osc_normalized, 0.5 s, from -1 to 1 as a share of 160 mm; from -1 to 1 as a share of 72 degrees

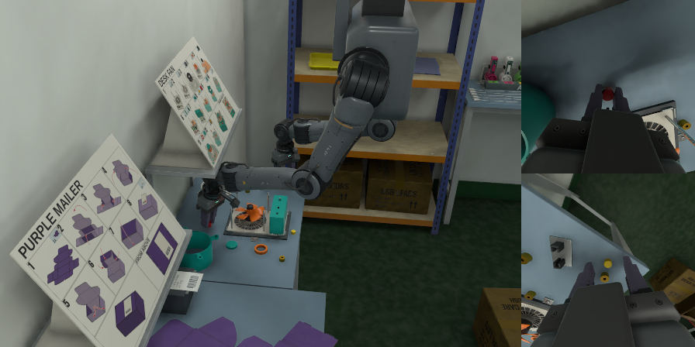R 286 -296 29, 0 0 -100, -70 -71 0, 54. L 516 34 27, 19 -9 -98, -45 -89 0, 22. Base. Camera 101 1527 1134, 13 -85 -51, -99 -15 0

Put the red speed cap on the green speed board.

[0.000, 0.000, 0.000, 0.000, 0.000, 0.000, -0.15, -0.449, -0.263, 0.371, -0.052, -0.074, 0.006, 0.66, 0.000, 0.000, 0.000]
